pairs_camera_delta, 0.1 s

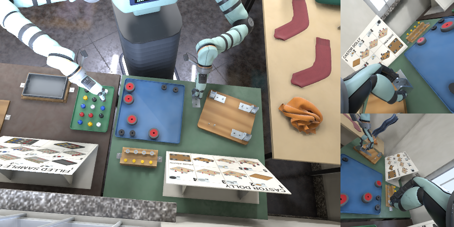R -261 -64 902, 8 42 90, 79 53 -32, 0, tips 12 34 104, 18 42 105, 4 41 105. L 120 -100 1057, -7 32 95, -1 -95 32, 23, tips 13 -23 104, 18 -58 105, 4 -58 105. Base. Camera 1065, 6 -32 -94

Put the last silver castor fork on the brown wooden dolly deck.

R: position x=+0 y=+0 z=+0 rotation rx=+0.0 ry=+0.0 rz=+0.0 thumb thumb_x=+0 thumb_y=+4 thumb_z=-1 index index_x=+0 index_y=-3 index_z=-1 middle middle_x=+0 middle_y=-1 middle_z=+0 | L: position x=+8 y=+23 z=-5 rotation rx=+0.6 ry=-3.8 rz=-13.5 grip=-15 thumb thumb_x=+1 thumb_y=-14 thumb_z=-4 index index_x=-1 index_y=+9 index_z=-3 middle middle_x=+1 middle_y=+5 middle_z=-2 | base forward=+0 left=+0 turn_left=+0.0
